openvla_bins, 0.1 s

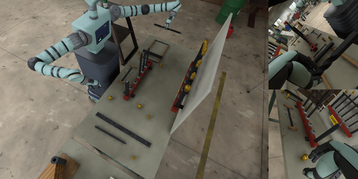R -282 -10 1033, -4 55 83, 99 -8 10, 24, tips 13 21 105, 20 58 106, 5 57 105. L 317 -600 1375, -4 55 83, 48 -72 50, 10, tips 13 -27 104, 20 -50 105, 5 -50 105. Base. Camera 1015, 4 -54 -84

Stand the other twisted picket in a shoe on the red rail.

128 129 128 129 129 129 75 128 128 128 128 128 128 128 128 128 128 129 127 128 128 128 0 128 128 128 128 128 128 128 128 128 127 115 128
